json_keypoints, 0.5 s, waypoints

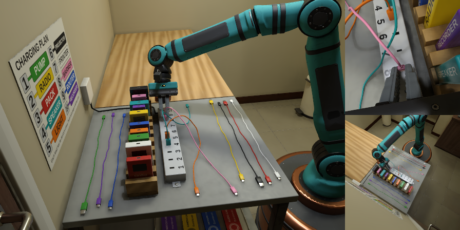R 739 -107 857, 3 59 -81, 100 -1 3, 11. Base. Camera 774 774 1399, -6 -85 -53, -99 10 -4
{"arm": {"points": [735.8, -177.9, 953.3, 723.7, -106.8, 856.2, 754.6, -107.1, 857.0]}, "base": [0.0, 0.0, 0.000]}

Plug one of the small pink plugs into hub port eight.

{"arm": {"points": [736.7, -178.0, 950.5, 729.3, -106.9, 853.6, 749.3, -107.1, 854.0]}, "base": [0.1, 0.1, 0.000]}
